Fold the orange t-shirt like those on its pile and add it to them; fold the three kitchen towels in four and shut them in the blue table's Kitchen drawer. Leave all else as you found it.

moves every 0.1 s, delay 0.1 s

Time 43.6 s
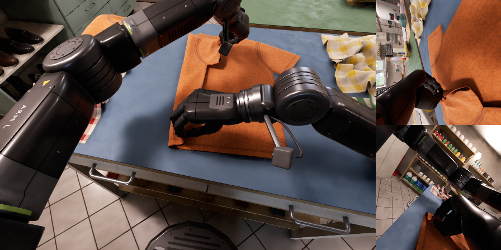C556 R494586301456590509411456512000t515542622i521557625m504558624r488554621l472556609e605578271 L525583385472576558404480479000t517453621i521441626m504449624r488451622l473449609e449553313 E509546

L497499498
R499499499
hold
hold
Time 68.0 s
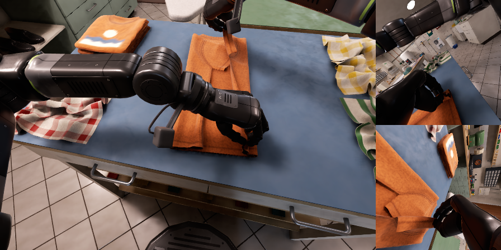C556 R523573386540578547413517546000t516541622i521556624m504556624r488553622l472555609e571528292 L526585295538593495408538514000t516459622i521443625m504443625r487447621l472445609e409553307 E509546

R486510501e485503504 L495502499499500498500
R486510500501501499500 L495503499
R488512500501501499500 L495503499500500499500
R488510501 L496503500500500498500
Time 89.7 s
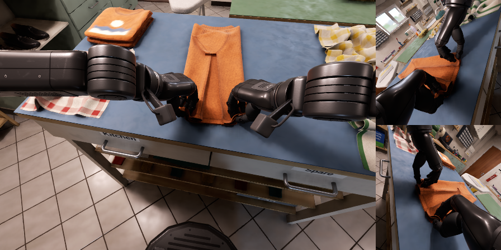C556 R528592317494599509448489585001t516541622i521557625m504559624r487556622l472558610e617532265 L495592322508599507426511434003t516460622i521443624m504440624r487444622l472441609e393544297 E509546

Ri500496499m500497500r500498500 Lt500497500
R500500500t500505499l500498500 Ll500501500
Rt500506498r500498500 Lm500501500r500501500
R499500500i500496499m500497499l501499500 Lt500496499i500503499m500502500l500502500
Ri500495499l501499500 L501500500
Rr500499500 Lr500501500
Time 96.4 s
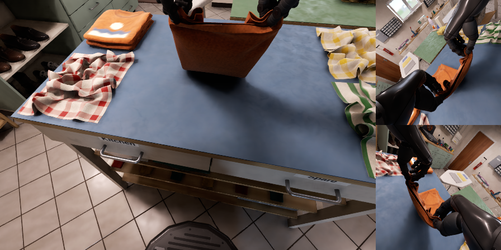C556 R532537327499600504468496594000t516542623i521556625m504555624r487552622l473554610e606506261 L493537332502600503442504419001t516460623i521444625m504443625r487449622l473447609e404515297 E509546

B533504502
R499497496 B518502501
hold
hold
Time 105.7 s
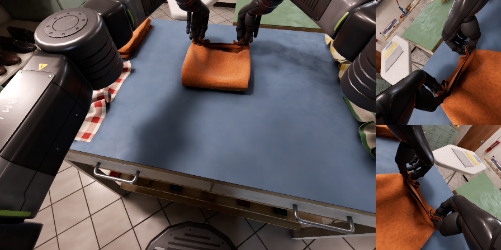C556 R543587389503599488474512596000t516542623i521556625m504554624r487552622l473554610e566540295 L505587395493599490446488417001t515460623i521445625m504443625r487449622l473447609e456542312 E509546

R500499498503500501500t499494501i499503500m500504501r500507500l499507500 L499499498502499498500t500504501i500497500m500498500r500492500l500494500
R501499498503500501500t499493501i500504500m500505501r500508500l499508500e509497498 L499499497503500498500t500506501i500496500m500497500l500493500
R499499498503500501500t499490501i500506500m500506500r500508500l501505499 L500499498503500498500t500509501i500493500m500494500r500492500l500494500
R500498498503500501500t499493501l501505500 L499499499503500498500r500495500l500494500
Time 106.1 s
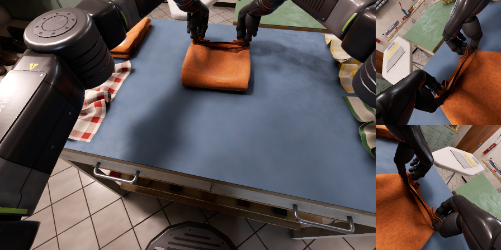C556 R543587389502600492474508596009t515535624i521560625m504559625r487560622l472561609e570538294 L505587395495600493446491416010t515466624i521441625m504440625r487441622l473440609e451542313 E509546

R499498499503500501500t500494500i500505500m500505500r500505500l500506500 L500498500503500498500t500505500i500495500m500496500r500495500l500494500
R501499500503500501500r500504500 L500499499503500498500t500503500m500497500r500496500l500495500
R500500500503500501500t500496500i500504500m500505500r500505500l500505500 L500499499503500498500t500504500i500496500m500495500r500495500l500494500
R500500500503500501500t500496500i500504500r500504500l500504500 L499499500503500498500r500496500
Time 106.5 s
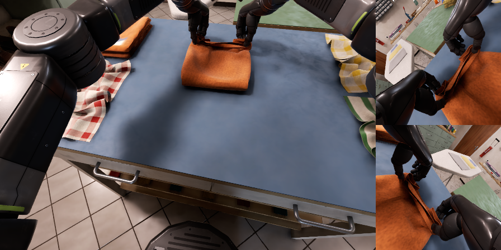C556 R543587390501600496474504597020t515529624i521565625m504565625r487565622l472567609e573538293 L505587395498600497446496416021t515471624i521435625m504435625r487435622l473433609e447543313 E509546

R500500500503500500500m500503500 L500499501503500498500t500503500i500497500r500497500
R501499502504500501500 L501499502503500498500
R501499504504500501500r500501500l500501500 L501499504503500498500r500499500l500499500
R501499506504500501500 L501499506503500498500t500501500
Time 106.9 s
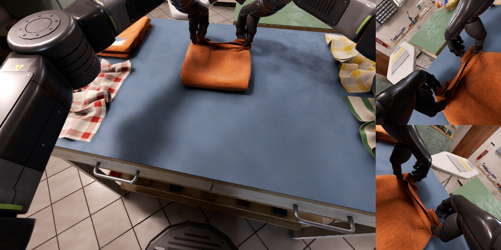C556 R543587391500600501474499597026t515526624i521568625m504568625r487568622l472570609e575538293 L505587397500600501446501416026t515474624i521432625m504432625r487432622l472430609e445544313 E509546

R501499508504500501500t500499500i500501500m500501500r500501500l500501500 L502500507504500498500t500501500i500499500m500499500r500499500l500499500
R502499508504500501500 L502500508504500498500
R502499508505500501500t500498500r500501500l500501500 L502499508504500498500t500501500l500499500
R502499507505500501500 L501499508503500497500
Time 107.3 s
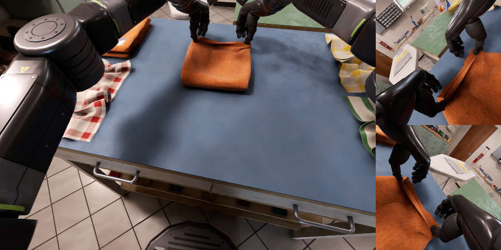C556 R544587395498600506474494596028t515526624i521569625m504568625r487569622l472571609e574540294 L506587401503600505446506416028t515474624i521431625m504431625r487431622l472429609e447545313 E509546

R502499506504500501500i500501500m500501500l500501500 L500499506504500497500t500501500m500499500r500499500
R501499504504500501500 L498499504504500498500
R500496501504500501500t500498500i500502500m500502500r500502500l500502500 L496495502504500498500t500502500i500498500m500498500r500498500l500498500e494498500
R502490498505500501500 L495490500504500497500t500502500
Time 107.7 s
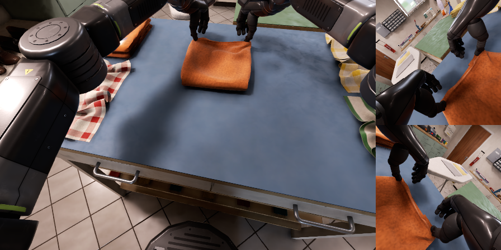C556 R544587398497599511474488596030t515524624i521570625m504570625r487570622l472572609e574541294 L506587404506599510446512417030t515475624i521431625m504430625r487430622l472428609e446546313 E509546

R505482495506500502500t500497500i500503500m500503500r500503500l500503500 L493482498505500496500t500504500i500496500m500497500r500497500l500497500
R508475493507500502500 L491475496506500497500t500503500
R510472492506500502500t500497500i500503500m500503500r500503500l500504500 L490472495505500497500t500504500i500497500m500497500r500497500l500497500
R512471491506500502500 L489472494505500497500
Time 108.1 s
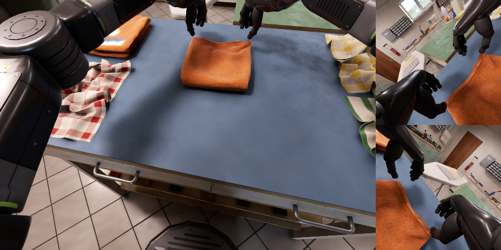C556 R547579397495598520475480595036t515521624i521573625m504573625r487573622l472575609e583537290 L503579404510598517447520418037t515479624i521427625m504427625r487427622l472425609e438542313 E509546

R512476490503499501500t500496500i500504500m500504500r500504500l500504500e516489490 L488476493503501497500t500504500i500497500m500496500r500496500l500496500
R514480488500498500500i500503500 L486480491500503500500m500497500
R514483483497497499500t500496500i500504500m500504500r500504500l500503500 L484483488497505502500t500504500i500496500m500496500r500496500l500496500
R516485476496497499500 L481484483496506503500
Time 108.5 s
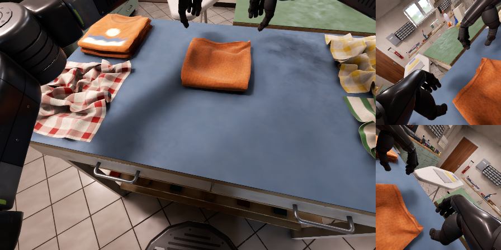C556 R552571393494598521473478594044t515518624i521577625m504577625r487577622l472579609e590533286 L498571401512598517444521420045t515483624i521424625m504423625r487423622l472421609e430539312 E509546

R517486469495497498500t500496500i500504500m500504500r500504500l500504500 L478486478496506503500t500504500i500496500m500496500r500496500l500496500
R519486463495497498500 L475486472497506503500e470491492
R519487458495497499500t500496500i500504500m500504500r500504500l501504500 L472487469497506503500t500504500i500496500m500496500r500496500l500496500
R521489454495497499500e533490470 L470489465496506503500m500498500
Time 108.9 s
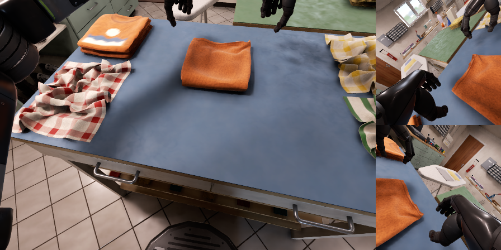C556 R559566380496599515469484594052t514514624i521581625m504581625r487581622l472584609e601529278 L489566391509599513437516424053t515487624i521420625m504419625r487419622l472417609e418536309 E509546

R523492449495497499500t501496500i500503500m500503500r500504500l500503500 L468492462495506503500t500504500i500496500m500497500r500496500l500497500
R525493446495497499500 L466493459496506502500
R520495455496497499500i500502500 L472495466497504502500m500498500
R511497475 L484497480
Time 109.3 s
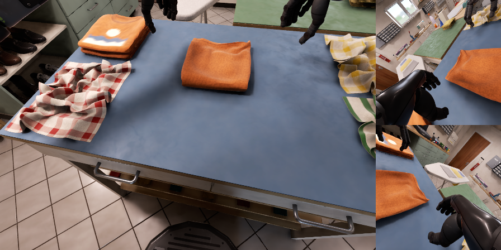C556 R568564360497599510465490593058t515510624i521584625m503584625r487585622l472587609e615528264 L476564377506599508432510428059t514491624i521416625m504416625r487415622l472414609e403536302 E509546

L496499493498501501500
R500500501
hold
hold
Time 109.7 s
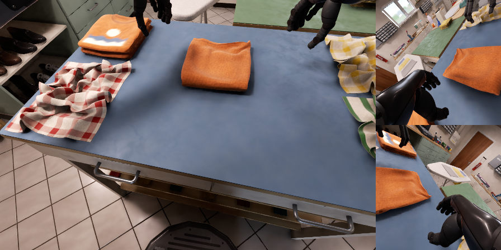C556 R569564359497600508464491593059t515510624i521584625m503584625r487585622l472587609e616528263 L475564376506600506431508428060t515491624i521416625m504416625r487415622l472414609e402536302 E509546

hold
R500498498 L500497499
R500498499
hold
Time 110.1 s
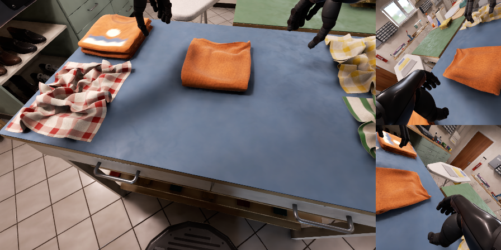C556 R569564359497600508464491593059t515510624i521584625m503584625r487585622l472587609e616528263 L475564376506600506431508428060t515491624i521416625m504416625r487415622l472414609e402536302 E509546

hold
hold
L504498495500507500500
L509498492500514501500r501501500
L512499489499518502500e510501506
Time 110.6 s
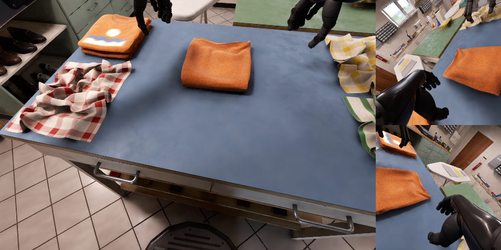C556 R569564359497600508464491593059t515510624i521584625m503584625r487585622l472587609e616528263 L476563375506600506427508432060t515491624i521416625m504416625r487415622l472414609e403537303 E509546

L512500489499518503500e512501507
L511499489499518503500e512499506
L512499489499519502500t500499500
L511499489499519502500
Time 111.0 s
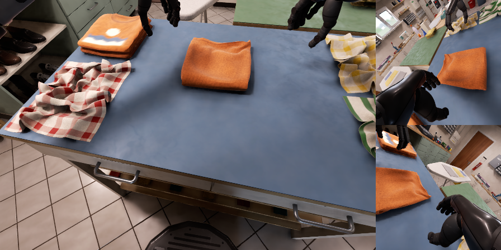C556 R569563359497600508464491593059t515510624i521584625m503584625r487585622l472587609e616527263 L481563371503600503413504452060t515491624i521416625m504416625r488416622l472414609e407536304 E509546

L512499488499519502500
L511499489499518503500
L512498489499518503500i500501500m500501500
L511499489499518503500
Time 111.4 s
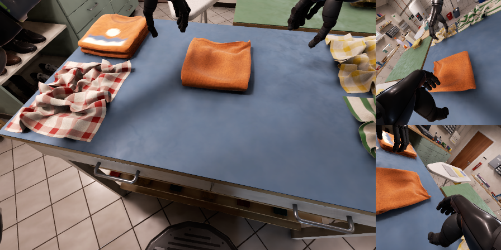C556 R569564359497600508464491593059t515510624i521584625m503584625r487585622l472587609e616528263 L485564367500600502403501475059t515490624i521416625m504416625r488416622l472414609e413537307 E509546

L511499489499518502500
L511499489499518502500
L511499490499518502500l500501500
L511499490500518503500
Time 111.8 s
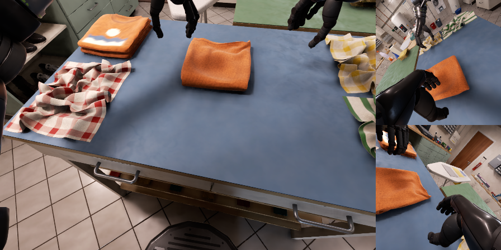C556 R569564359497600508464491593059t515510624i521584625m503584625r487585622l472587609e616528263 L490563363498600501400498500059t515490624i521417625m504417625r488416622l472414609e420537310 E509546

L511500489501518503500
L512500488501518502500e520496504
L511500488501517502500t500499500r500501500
L511500488501517502500
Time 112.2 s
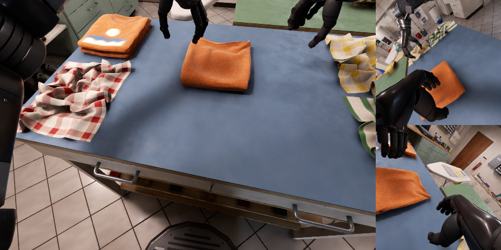C556 R569564359497600508464491593059t515510624i521584625m503584625r487585622l472587609e615527263 L494564359495600502403494524058t515490624i521417625m504417625r488416622l472415609e427536311 E509546

L512501488501517502500
L512502488501518502500
L511503489502518503500
L511503489502518503500
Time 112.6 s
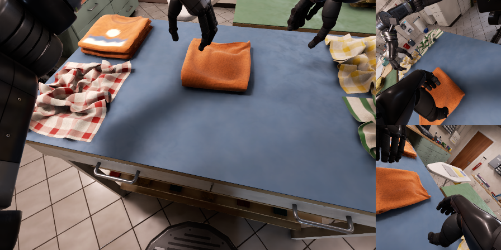C556 R569564359497600508464491593059t515510624i521584625m503584625r487585622l472587609e615528263 L499565355493600505412491546058t515490624i521417625m504417625r488416622l472415609e434537312 E509546

L511503489502517502500i500501500m500501500
L511503489501517502500
L509503489501517502500
L509503490501518502500
